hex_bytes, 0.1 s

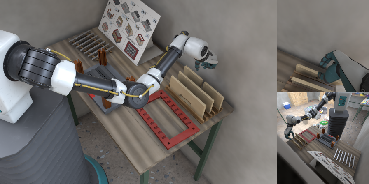R 291 893 928, -9 98 15, 86 0 50, 22, tips 15 28 124, 24 65 125, 6 65 125, -10 40 66, -21 39 59. Base. Camera 1071, 0 76 65, 100 0 0

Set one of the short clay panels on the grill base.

8778138A28218817B7C68800800800800800800800800800800800800800800800800800800
